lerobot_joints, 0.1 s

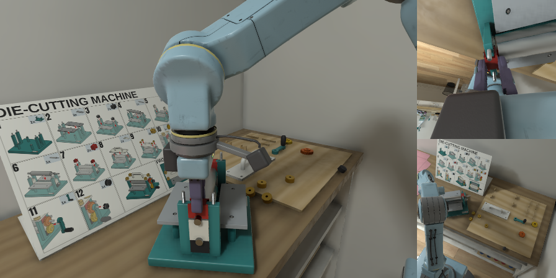R joints 2 25 45 105 -40 68 -1, 453 242 128, 1 -1 -100, 56 -83 1, 19. Torso joints 453. Base. Camera 227 464 336, 64 -70 -32, -75 -66 -3
{"j1.pos": 1.6, "j2.pos": 25.2, "j3.pos": 44.9, "j4.pos": 105.2, "j5.pos": -40.3, "j6.pos": 68.2, "j7.pos": -0.9, "grip.pos": 26, "t1.pos": 453.2, "forward.pos": 0.0, "left.pos": 0.0, "turn_left.pos": 0.0}

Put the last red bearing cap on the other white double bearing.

{"j1.pos": 1.6, "j2.pos": 25.3, "j3.pos": 44.7, "j4.pos": 105.5, "j5.pos": -40.3, "j6.pos": 67.6, "j7.pos": -0.6, "grip.pos": 18, "t1.pos": 453.2, "forward.pos": 0.0, "left.pos": 0.2, "turn_left.pos": 0.0}
